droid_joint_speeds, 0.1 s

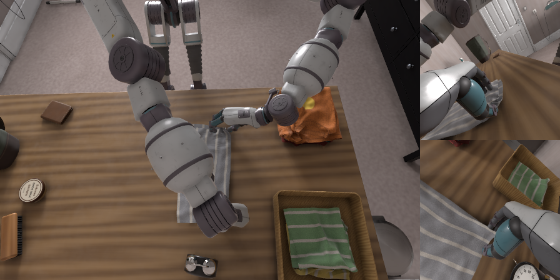R joints 103 -23 -66 9 69 -75 -60, 854 221 825, 0 -43 -90, 1 90 -43, 44, tips 21 26 153, 30 90 155, 6 90 155. L joints 58 72 -54 110 132 -52 -85, 520 238 826, -1 -41 -91, 0 91 -41, 45, tips 21 -25 153, 30 -90 154, 6 -90 154. Torso joints 443. Base. Camera 938 231 1641, -41 -5 -91, 1 100 -6

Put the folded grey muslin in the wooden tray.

[-0.30, 0.72, 0.02, 1.51, -0.07, -0.17, 0.72, 0.59, -0.002, -0.023, -0.005, 0.000, 0.031, 0.000, 0.000, 0.028, 0.000, 0.09, 0.09, -0.03, 0.13, -0.15, 0.09, 0.25, 0.59, 0.001, 0.031, 0.000, 0.000, -0.029, 0.000, 0.000, -0.028, 0.000, 0.006, 0.000, 0.000, 0.00]
